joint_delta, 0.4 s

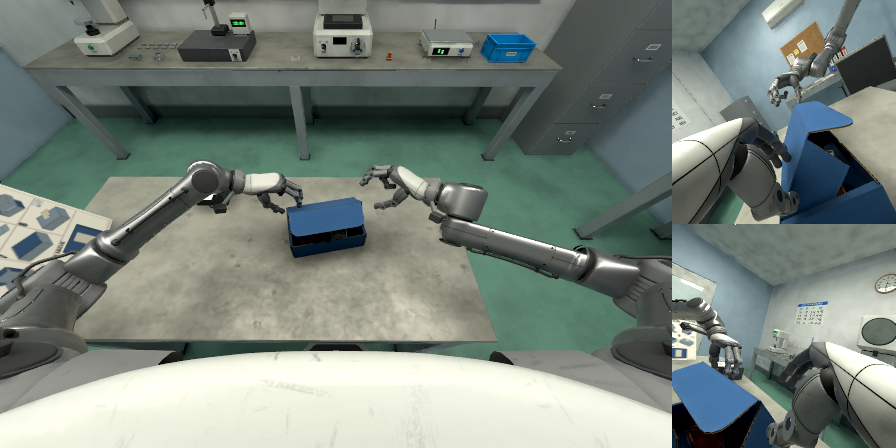R joints 27 61 -57 120 9 -5 70, 550 -102 196, 15 68 -72, 69 45 57, 58, tips 13 14 134, 26 88 136, 7 88 135, -11 43 72. L joints 25 51 -31 116 90 -52 -31, 550 141 140, 2 -38 -92, -29 88 -37, 41, tips 14 -22 134, 26 -78 135, 6 -80 135, -11 -43 71. Torso joints 790. Base. Head 0 56. Camera 126 0 676, 56 0 -83, 0 -100 0

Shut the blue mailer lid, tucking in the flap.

R485455533633444171544501t500499500i500500500m500499500r500501500 L542511463521441458533499t500500500i500502500r500500499 B500500500
